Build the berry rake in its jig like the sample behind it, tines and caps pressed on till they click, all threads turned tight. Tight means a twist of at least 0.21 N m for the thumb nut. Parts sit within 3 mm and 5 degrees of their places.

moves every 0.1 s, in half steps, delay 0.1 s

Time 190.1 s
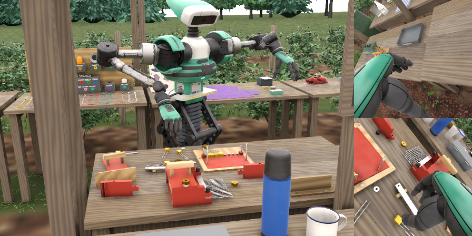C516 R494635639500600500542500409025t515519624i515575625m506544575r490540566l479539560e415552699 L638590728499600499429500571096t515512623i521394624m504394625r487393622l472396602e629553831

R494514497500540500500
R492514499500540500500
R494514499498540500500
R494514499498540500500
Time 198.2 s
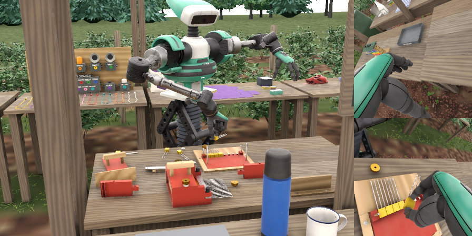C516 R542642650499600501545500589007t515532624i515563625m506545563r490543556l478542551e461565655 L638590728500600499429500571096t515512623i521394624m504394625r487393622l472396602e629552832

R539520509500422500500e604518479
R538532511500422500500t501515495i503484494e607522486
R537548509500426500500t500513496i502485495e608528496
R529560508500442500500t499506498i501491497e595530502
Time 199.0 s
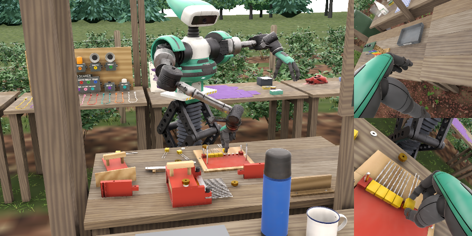C516 R551658652499600501486499599008t514531624i516563625m506545563r490543556l478542551e490574653 L638590728499600499429500571096t515512623i521394624m504394625r487393622l472396602e629553831

Rt501507498i501493498
hold
hold
hold
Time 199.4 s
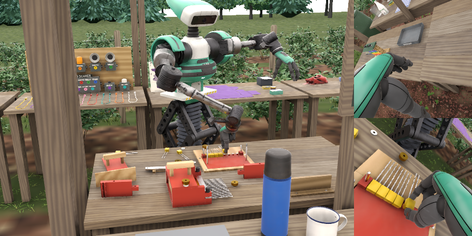C516 R551658652499600500486499599009t514530624i516563625m506545563r490543556l478542551e490574653 L638590728499600499429500571096t515512623i521394624m504394625r487393622l472396602e629553831

R498500500500504500500
R498500500500508500500
R498504500502508500500
R498508500
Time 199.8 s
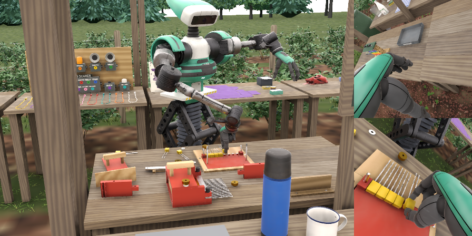C516 R551659652499600501491499600009t514530624i516563625m506545563r490543556l478542551e489574653 L638590728499600499429500571096t515512623i521394624m504394625r487393622l472396602e629553831

R498512500
R498510500
R498508500
R500506500
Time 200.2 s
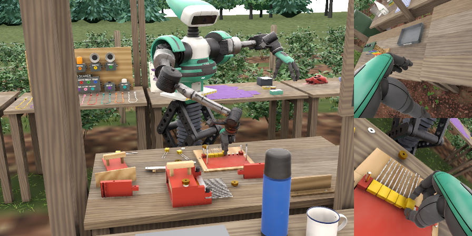C516 R551660652499600501490499600009t514530624i516563625m506545563r490543556l478542551e489575653 L638590728499600499429500571096t515512623i521394624m504394625r487393622l472396602e629553831

R500504500
hold
Rt502508498i501493498
hold
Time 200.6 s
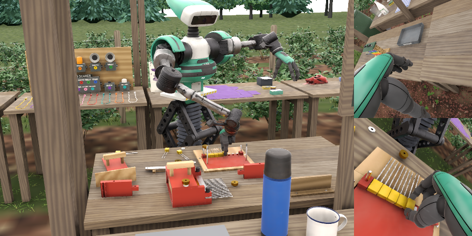C516 R551661652499600501490499600009t515530624i516563625m506545563r490543556l478542551e490575654 L638590728499600499429500571096t515512623i521394624m504394625r487393622l472396602e629553831

hold
R500508500
R500514500
R500518500
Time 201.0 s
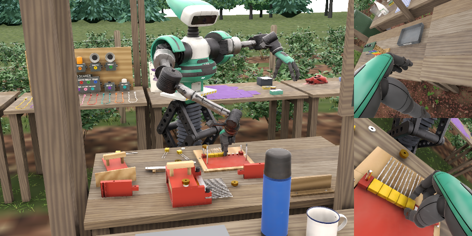C516 R551662652499600501490498600009t515531624i516563625m506545563r490543556l478542551e490576654 L638590728499600499429500571096t515512623i521394624m504394625r487393622l472396602e629553831

R500516500t501508498i501492498
R498518500t501510497i501490497
R498520500t501513497i501489497
Rt502515496i502487497
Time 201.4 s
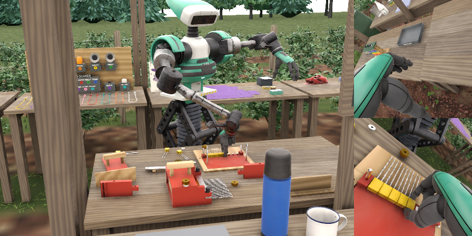C516 R551663652499600502490498600009t515530624i515562624m506545563r490543556l478542551e491577654 L638590729500600499429500571096t515512623i521394624m504394625r487393622l472396602e629553831

Rt501517495i502485496
Rt502519494i503483495
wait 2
R498510498t500510498i501492498
R498500498500500500500t499500500i499500500
R500496500t500499500i500501500
R498488500t500498500i500501500
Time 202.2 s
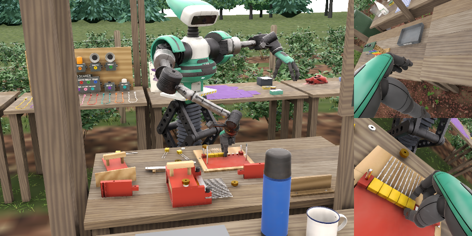C516 R551662652500600502490498600010t515530624i515563625m506545563r490543556l478542551e490577654 L638590728499600499429500571096t515512623i521394624m504394625r487393622l472396602e629553831

R492464503t500498500i500502500
R477440509500502500500t500497500i500502500e458462489
R440436522498508500500t500492500i500509500m500498503r500498504l501498502
R400448535498512500500t500492500m500499506r500499503l500499503
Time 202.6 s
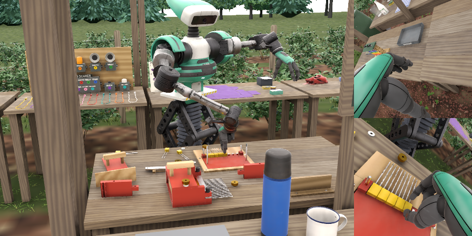C516 R548654653500600502491498600014t515527624i515566625m506545563r490543556l478542551e481570652 L638590728499600499429500571096t515512623i521394624m504394625r487393622l472396602e629553832

R373468545500516500500i500507500r500498507l501498505
R365482550500516500500m500500506l500499503
R363494550500516502500m500500506r500500504
R365496550500516502500r500500502l500500502
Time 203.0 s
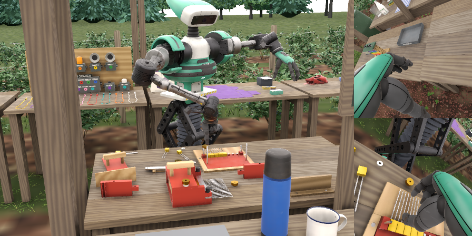C516 R524648662500600500502500600024t515520624i515574625m506544570r490541563l478540556e452565658 L638590728499600499429500571096t515512623i521394624m504394625r487393622l472396602e629553831

R365502550502516502500r500500502
R367508549500516500500
R373528549500516500500r500500502l500500502
R387546543500514500500r500499501e436474565
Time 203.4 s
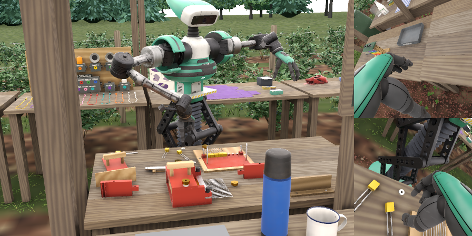C516 R497649672500600500513500599025t515519624i515574625m506544574r490541565l478540558e430557674 L638590728499600499429500571096t515512623i521394624m504394625r487393622l472396602e629553831

R423562530502510502500
R463562513
R488544504l501499501
hold
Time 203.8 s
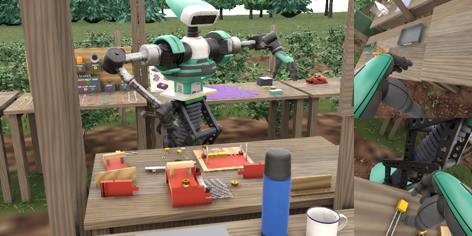C516 R484661677500600500519500598025t515519624i515574625m506544574r490540566l478540559e428557676 L638590728499600499429500571096t515512623i521394624m504394625r487393622l472396602e629553832

hold
hold
hold
hold
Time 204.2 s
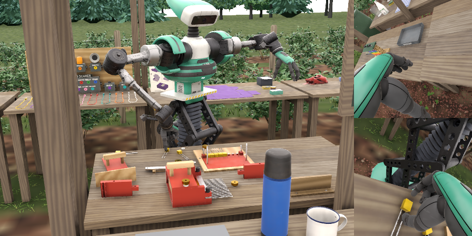C516 R483662678500600500519500598025t515519624i515574625m506544574r490540566l479539560e428557676 L638590728499600499429500571096t515512623i521394624m504394625r487393622l472396602e629553831

R500506498t500505500i500496500
R500512500t500511500i500490500
R498514500t500511500i500489500
R498512500t500511500i500489500
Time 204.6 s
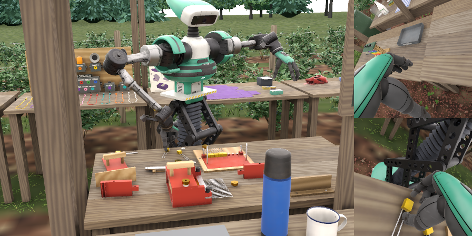C516 R483663677500600501519500598015t515526624i515568625m506544574r490540566l479539560e429558675 L638590728499600499429500571096t515512623i521394624m504394625r487393622l472396602e629553831

Rt500503499i500496499l500500499
Rt501510497i501490497m500500498r500501498l500500498
R500502500t502517494i503484494m500500497r500500497l501500497
Rt502515495i502486495r500500497
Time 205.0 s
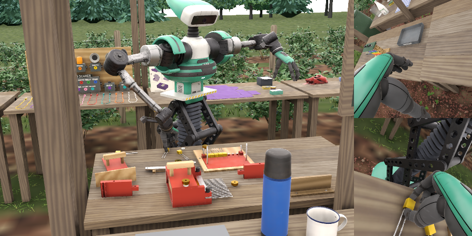C516 R483664677500600500519500598008t515530624i515563625m507544573r490540565l479539559e429558675 L638590728499600499429500571096t515512623i521394624m504394625r487393622l472396602e629553831

Rt501509498i501491498m500500497r500500497l501501497
Rt501507498i501493498m500500497r500500497
Rm500500497r500500497l500500498
Rt501509498i501491498m500500497r500500497l500500498
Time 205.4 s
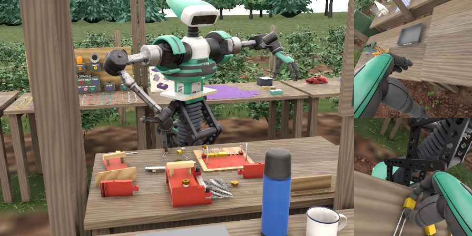C516 R483664677500600500519500598008t515530624i515563625m507544568r490540560l479539555e429558675 L638590728499600499429500571096t515512623i521394624m504394625r487393622l472396602e629553831

Rt501508498i501493498m500500497l500500498
Rm500500497r500501497l500501498
Rt502510497i502491497m500500497l500501498
Rt501508498i501493498m500500497
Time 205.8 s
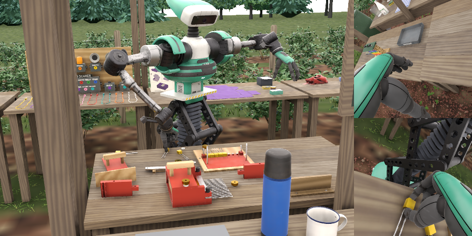C516 R483664677500600500519500598008t515531624i516563625m507544565r490541557l479540552e429558675 L638590728499600499429500571096t515512623i521394624m504394625r487393622l472396602e629553831

Rm500501498r499501499l500501499
Rl500501499
Rr499501499
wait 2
R510478497500510500500r500502499
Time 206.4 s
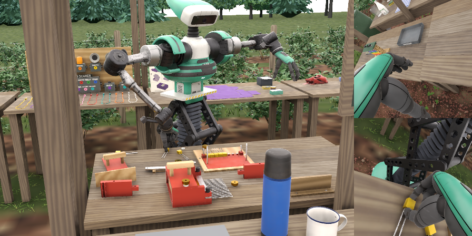C516 R483664677500600500519500598009t515531624i515563625m507545563r490542556l478542551e429558675 L638590728499600499429500571096t515512623i521394624m504394625r487393622l472396602e629553831

R521456493500524500500
R541450487500544500500
R556462483500562500500i501491498
R566476479500574500500i501492498
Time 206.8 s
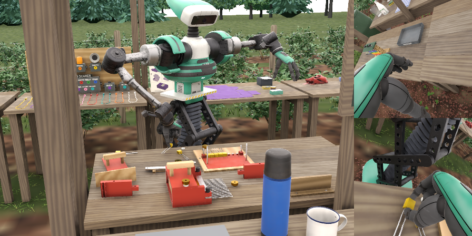C516 R490656675500600500544500590009t515531624i515563625m507545563r490543556l478542551e426555679 L638590728499600499429500571096t515512623i521394624m504394625r487393622l472396602e629553831

R568484477500578500500t501509498i501490497
R568488477500578500500t502511497i502488496e491500509
R570492477500578498500t501513496i502486496e493502507
R570492477498576498500t502516495i503485495
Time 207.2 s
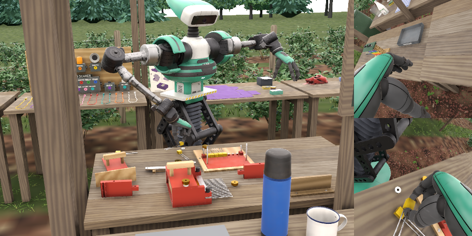C516 R504654670499600501584500555008t515531624i515563625m507545563r490543556l478542551e425555680 L638590728499600499429500571096t515512623i521394624m504394625r487393622l472396602e629552831

R566494477498574500500t502518494i503484494
R560494482498566500500t502518494i503482494
R551496485500558498500
R545496486500550498500
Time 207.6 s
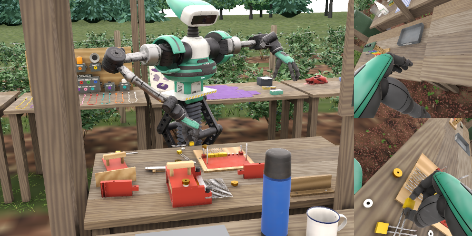C516 R517653666499600500600501508008t515531624i516562625m507545563r490543556l478542551e427555678 L638590728499600499429500571096t515512623i521394624m504394625r487393622l472396602e629552831

R543494486498548498500t501516495i502484494
R545494488498548500500t502517495
R545494486500550498500t502518494i503483493
R548494484500554498500t501515495i502486495
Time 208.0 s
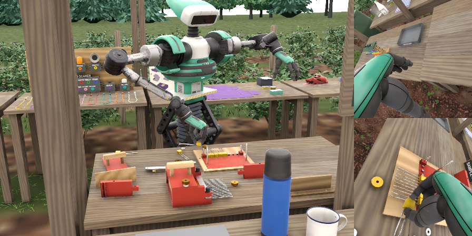C516 R524652664499600500598501480008t515531624i515562625m507545563r490543556l478542551e430558674 L638590728499600499429500571096t515512623i521394624m504394625r487393622l472396602e629552831

R552494481498560500500t502517495i503484495
R560494478498568500500t501512497i502489497
R566492477498574498500t501514496i502487496e581524439
R569492475498578498500t501516495i502484494
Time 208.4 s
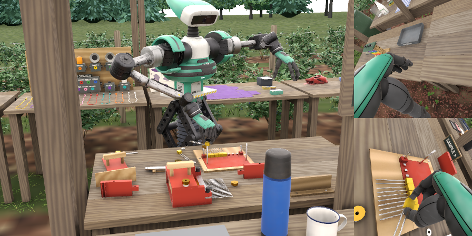C516 R535651660499600500580501440008t515531624i516563625m507545563r490543556l478542551e441563665 L638590728500600499429500571096t515512623i521394624m504394625r487393622l472396602e629552831

R571492475498578498500t502518494i503482493
R570500479500578500500i503482494
R568510477500576500500
R560522480500568500500
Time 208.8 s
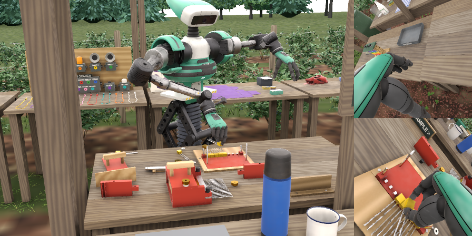C516 R549651655500600500538500408008t515531624i515562625m507545563r490543556l478542551e465569654 L638590728500600499429500571096t515512623i521394624m504394625r487393622l472396602e629553831

R545536488500550500500e595532490
R526538495500530500500
R510526499500514500500t502516495i503484495
Rt501514495i502486495
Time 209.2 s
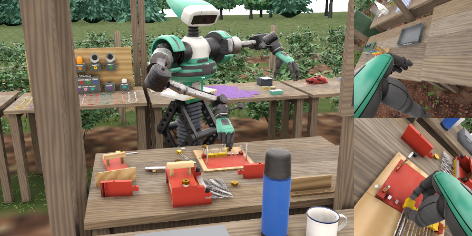C516 R556658653500600500514500401008t515531624i515563625m507545563r490543556l478542551e479574653 L638590728499600499429500571096t515512623i521394624m504394625r487393622l472396602e629552831

Rt501508498i501492498m500500499
R498498500t501507498i501493498
hold
R502500500498500502500
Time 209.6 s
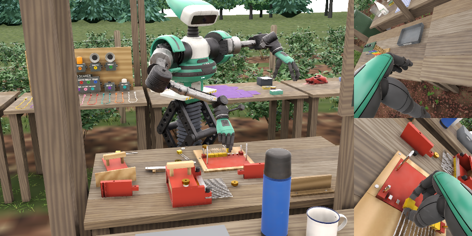C516 R556658653500600499514499401009t515531624i516563625m507545562r490543556l478542551e479574653 L638590728499600499429500571096t515512623i521394624m504394625r487393622l472396602e629552832

R502504500499502504500
R502508500
R498510500
R498510500
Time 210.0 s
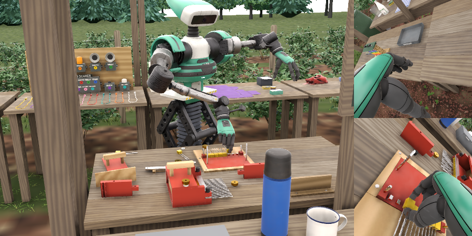C516 R556659653498600499513499401009t515531624i516563625m507545562r490543556l478542551e480575653 L638590728499600499429500571096t515512623i521394624m504394625r487393622l472396602e629552832

R498510500
R500508500
R500508500
hold
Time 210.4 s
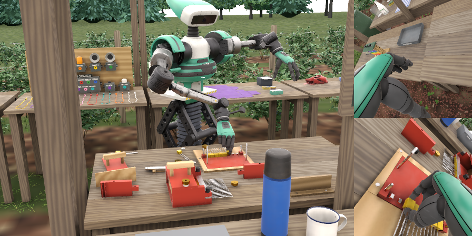C516 R556661653498600499513499401009t515531624i516563625m507545562r490543556l478542551e481576654 L638590728499600499429500571096t515512623i521394624m504394625r487393622l472396602e629552832

hold
hold
R498506500
R498514500
R500518500
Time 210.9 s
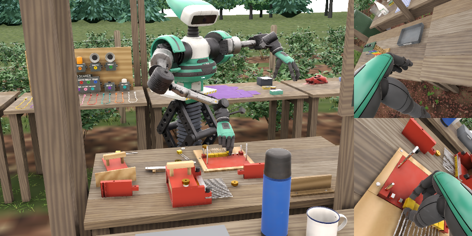C516 R556662653498600499513499401009t515531624i516563625m507545562r490543556l478542551e481576654 L638590728499600499429500571096t515512623i521394624m504394625r487393622l472396602e629552832

R500516500t501508498i501492497m500500501
R498518500t502510498i501490497
R498520500t503512497i502487496
Rt503514496i502485495
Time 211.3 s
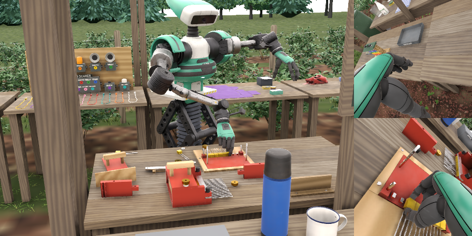C516 R556662653499600499513499401008t514531623i515563625m507545563r490543556l478542551e481577654 L638590729500600499429500571096t515512623i521394624m504394625r487393622l472396602e629552832

R498520498t503516495i503484495
Rt503518495i503482494
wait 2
R498508498t502509498i502491498
R498500500t501500500i501500500
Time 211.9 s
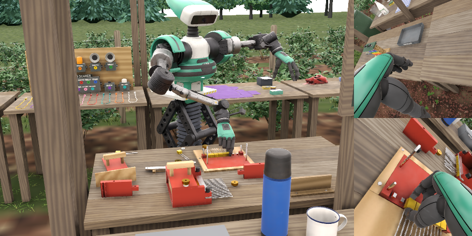C516 R556663653499600499513499401008t514531623i515563625m507545563r490543556l478542551e481577654 L638590729500600499429500571096t515512623i521394624m504394625r487393622l472396602e629552832

R500494500t500499500i500501500
R500488500500498498500t499498500i499502500
R494468503500490498500t499498500e483480496
R486452504500478500500t500498500i500503500e463464493
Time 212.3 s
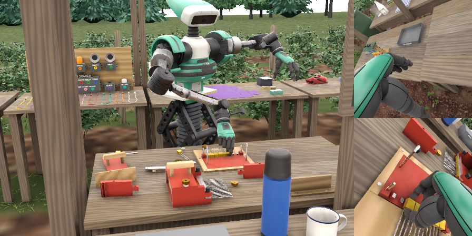C516 R556661653499600499514499401011t514529624i515565625m507545563r490543556l478542551e479575653 L638590728499600499429500571096t515512623i521394624m504394625r487393622l472396602e629552831

R473452508500456500500t500492500i500507500m500498503r500498504l500499503
R461464509500436502500t501492500i500508500m500498507
R455478510500424500500t501493500m499499509r500498507l501498506
R453486512500420500500r500500504
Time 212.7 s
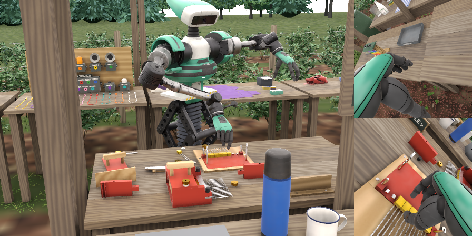C516 R550653655498600499546500411021t514522624i515572625m507543568r490541559l478540554e463568655 L638590728499600499429500571096t515512623i521394624m504394625r487393622l472396602e629553831

R451494512502420500500m500501504r500500504l500500503
R453496512502420502500m500500502r500500502l500500502
R455500512502424502500m500500502r500500502l500500502
R457500512502426500500r500500502
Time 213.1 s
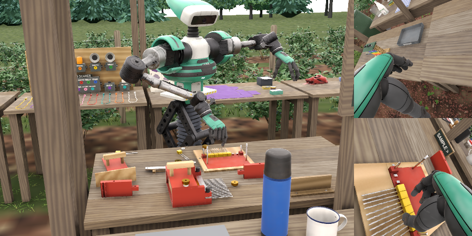C516 R541651657498600499585501448024t515520624i515574625m506543573r490541564l478540558e444563662 L638590728499600499429500571096t515512623i521394624m504394625r487393622l472396602e629553832

R461502509502434500500
R465502507502440500500r500499501l501500501
R469504508502444500500r500499501
R467504506500442500500
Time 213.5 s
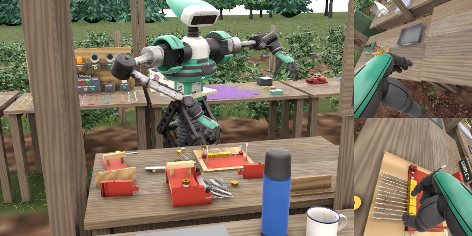C516 R534652659499600500599501489024t515520624i515574625m506543574r490541566l479539559e437561668 L638590728499600499429500571096t515512623i521394624m504394625r487393622l472396602e629553831

R467502508500442500500
R465502511500438500500
R461504513502430500500
R457502514502422500500
